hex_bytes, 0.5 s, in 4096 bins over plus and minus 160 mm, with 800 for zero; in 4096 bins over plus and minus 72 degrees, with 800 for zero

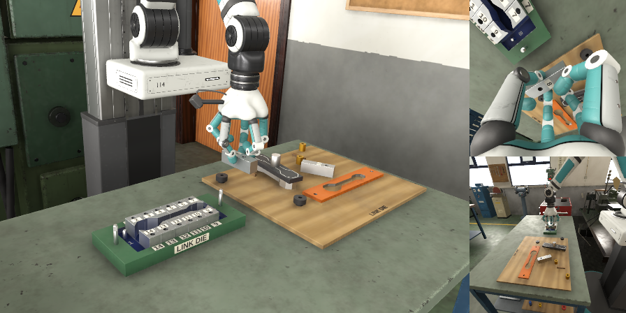R 31 334 863, 1 100 1, 72 -1 70, 22, tips 0 -19 147, 26 -8 108, 11 15 147, -10 15 147, -25 -9 108. Base. Camera 457, 2 36 93, 100 -6 0

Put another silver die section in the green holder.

7683E996980A7F882DF51800800800800800800800800800800800800800800800800800800
